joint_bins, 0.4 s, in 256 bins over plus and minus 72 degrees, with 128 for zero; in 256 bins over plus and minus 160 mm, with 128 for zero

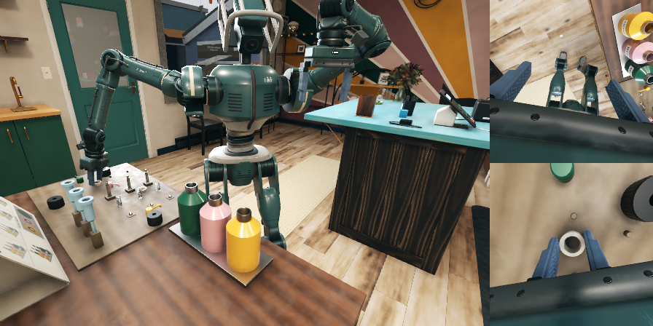R joints 50 125 -125 100 89 -19 -91, -39 -648 832, -8 -20 -98, -92 39 -1, 35. L joints 130 30 -102 91 -56 98 -119, 427 116 1232, 0 0 -100, 0 -100 0, 110. Torso joints 436. Base. Camera 1012 -240 1307, -90 22 -38, 23 97 2

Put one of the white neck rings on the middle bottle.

124 138 139 134 134 121 114 0 128 128 128 128 128 128 128 255 128 128 128 128
